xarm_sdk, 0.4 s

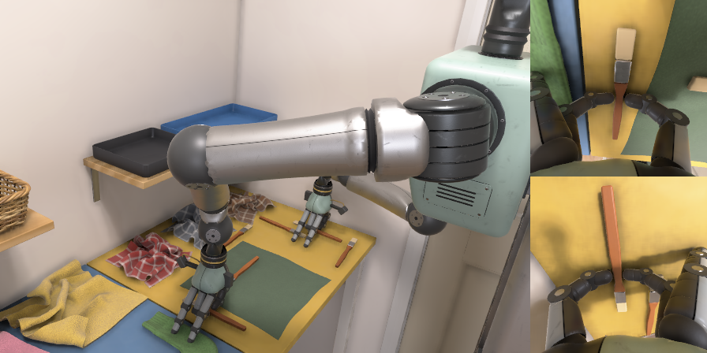R 471 -331 801, 0 2 -100, 8 100 2, 13, tips 0 -18 128, 23 99 133, 0 13 130, -23 98 133. L 499 179 801, 0 4 -100, 5 -100 -4, 13, tips 0 17 128, 23 -100 132, 0 -14 130, -23 -100 132. Base. Camera -24 854 1549, 47 -79 -41, -84 -54 8
right.set_servo_cartesian([470.8, -330.9, 800.6, 179.1, -0.2, 175.5])
right.set_gripper_position(89)
right.move_thumb(0.0, -17.6, 128.2)
right.move_index(23.0, 98.6, 132.8)
right.move_middle(0.0, 13.3, 130.0)
right.move_ring(-23.0, 98.3, 132.9)
left.set_servo_cartesian([498.6, 179.5, 801.3, -177.7, -0.1, 2.8])
left.set_gripper_position(90)
left.move_thumb(0.0, 17.4, 128.2)
left.move_index(23.0, -99.9, 131.6)
left.move_middle(0.0, -13.6, 129.8)
left.move_ring(-23.0, -99.9, 131.5)
base.move(0.0, 0.0, 0.0)

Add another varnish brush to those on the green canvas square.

right.set_servo_cartesian([470.5, -331.1, 817.4, 179.2, -0.2, 175.5])
right.set_gripper_position(0)
right.move_thumb(0.0, -14.5, 127.2)
right.move_index(23.0, 91.4, 138.4)
right.move_middle(0.0, 8.6, 128.3)
right.move_ring(-23.0, 91.8, 137.7)
left.set_servo_cartesian([499.3, 179.1, 818.0, -177.7, -0.2, 2.9])
left.set_gripper_position(0)
left.move_thumb(0.0, 14.4, 127.2)
left.move_index(23.0, -91.9, 138.3)
left.move_middle(0.0, -9.1, 128.4)
left.move_ring(-23.0, -89.4, 139.3)
base.move(0.1, 0.1, 0.0)
